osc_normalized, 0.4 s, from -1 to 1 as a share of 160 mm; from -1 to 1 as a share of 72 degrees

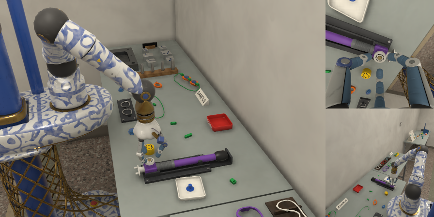R 281 -321 89, 0 1 -100, -95 30 0, 43, tips 0 -30 146, 25 15 147, -26 15 146. Base. Camera 47 -1231 819, 26 82 -50, 94 -33 -5

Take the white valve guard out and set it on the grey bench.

[-0.005, 0.001, -0.113, 0.000, 0.000, 0.000, 0.47, 0.000, 0.023, 0.000, -0.023, -0.019, 0.002, 0.021, -0.011, -0.001, 0.000, 0.000, 0.000]
